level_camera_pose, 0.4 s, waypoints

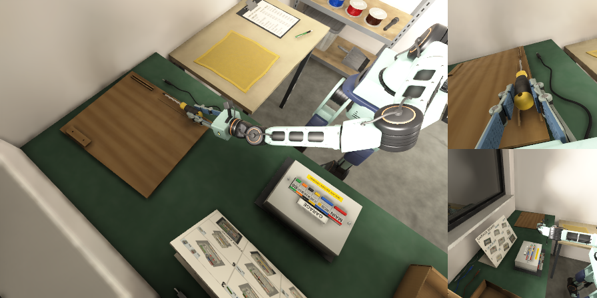R -70 701 481, -77 35 53, 57 0 82, 32. Base. Camera 755, 5 91 42, 100 -6 0
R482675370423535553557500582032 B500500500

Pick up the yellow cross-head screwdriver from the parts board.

R485657369423534553557501582001 B501500500
